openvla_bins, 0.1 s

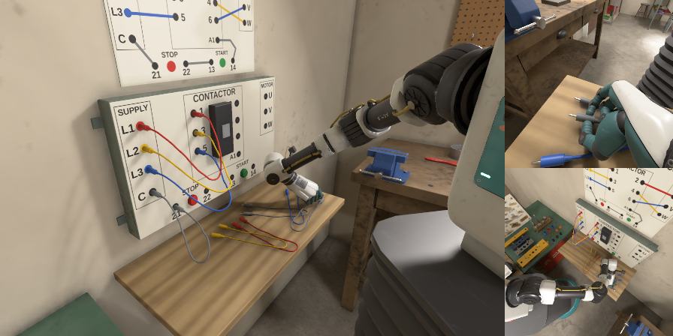R 228 119 1052, 30 61 73, 82 22 -52, 2, tips 18 34 107, 20 56 108, 6 45 63, -11 43 55, -22 42 51. Base. Camera 549, -2 -91 -41

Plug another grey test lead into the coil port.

131 122 123 128 136 132 0 129 130 127 128 127 127 128 128 128 128 128 128 128 128 128 128 128 128
